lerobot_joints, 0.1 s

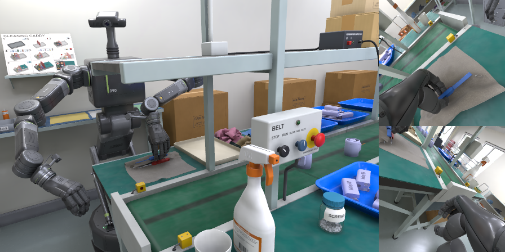R joints 66 42 -78 41 135 -47 -81, 626 -341 -27, 14 16 -98, 65 73 21, 26, tips 15 26 125, 21 67 125, 4 67 125, -13 68 121, -28 69 109. L joints 91 17 -109 96 53 -66 88, 495 2 37, -14 1 -99, -99 7 14, 12, tips 16 -31 124, 21 -58 126, 4 -57 124, -13 -54 122, -28 -54 109. Torso joints 247. Base. Camera 1483 -398 461, -83 48 -27, 51 86 -5
{"right_j1.pos": 66.1, "right_j2.pos": 42.0, "right_j3.pos": -78.2, "right_j4.pos": 40.7, "right_j5.pos": 134.9, "right_j6.pos": -47.0, "right_j7.pos": -80.7, "right_grip.pos": 27, "right_thumb_x.pos": 15.1, "right_thumb_y.pos": 25.9, "right_thumb_z.pos": 124.6, "right_index_x.pos": 21.3, "right_index_y.pos": 67.1, "right_index_z.pos": 125.4, "right_middle_x.pos": 4.0, "right_middle_y.pos": 67.2, "right_middle_z.pos": 125.0, "right_ring_x.pos": -12.7, "right_ring_y.pos": 67.9, "right_ring_z.pos": 121.5, "right_little_x.pos": -27.9, "right_little_y.pos": 69.5, "right_little_z.pos": 109.0, "left_j1.pos": 91.4, "left_j2.pos": 17.0, "left_j3.pos": -109.1, "left_j4.pos": 96.1, "left_j5.pos": 53.4, "left_j6.pos": -66.4, "left_j7.pos": 88.3, "left_grip.pos": 13, "left_thumb_x.pos": 16.0, "left_thumb_y.pos": -30.6, "left_thumb_z.pos": 124.3, "left_index_x.pos": 21.5, "left_index_y.pos": -58.2, "left_index_z.pos": 126.0, "left_middle_x.pos": 3.8, "left_middle_y.pos": -57.4, "left_middle_z.pos": 124.5, "left_ring_x.pos": -12.9, "left_ring_y.pos": -54.4, "left_ring_z.pos": 122.2, "left_little_x.pos": -27.8, "left_little_y.pos": -53.7, "left_little_z.pos": 109.2, "t1.pos": 246.8, "forward.pos": 0.0, "left.pos": 0.0, "turn_left.pos": 0.0}

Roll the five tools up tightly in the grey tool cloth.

{"right_j1.pos": 66.1, "right_j2.pos": 42.0, "right_j3.pos": -78.2, "right_j4.pos": 40.7, "right_j5.pos": 134.9, "right_j6.pos": -47.0, "right_j7.pos": -80.7, "right_grip.pos": 27, "right_thumb_x.pos": 15.0, "right_thumb_y.pos": 26.0, "right_thumb_z.pos": 124.6, "right_index_x.pos": 21.4, "right_index_y.pos": 67.1, "right_index_z.pos": 125.4, "right_middle_x.pos": 4.1, "right_middle_y.pos": 66.7, "right_middle_z.pos": 125.5, "right_ring_x.pos": -12.8, "right_ring_y.pos": 68.1, "right_ring_z.pos": 121.4, "right_little_x.pos": -27.6, "right_little_y.pos": 69.3, "right_little_z.pos": 109.0, "left_j1.pos": 91.2, "left_j2.pos": 17.0, "left_j3.pos": -109.2, "left_j4.pos": 95.8, "left_j5.pos": 53.2, "left_j6.pos": -66.2, "left_j7.pos": 88.2, "left_grip.pos": 0, "left_thumb_x.pos": 16.5, "left_thumb_y.pos": -46.0, "left_thumb_z.pos": 119.5, "left_index_x.pos": 20.4, "left_index_y.pos": -49.1, "left_index_z.pos": 122.6, "left_middle_x.pos": 3.9, "left_middle_y.pos": -56.2, "left_middle_z.pos": 124.0, "left_ring_x.pos": -12.1, "left_ring_y.pos": -51.4, "left_ring_z.pos": 121.1, "left_little_x.pos": -27.7, "left_little_y.pos": -53.7, "left_little_z.pos": 109.2, "t1.pos": 246.8, "forward.pos": 0.0, "left.pos": -0.1, "turn_left.pos": 0.0}
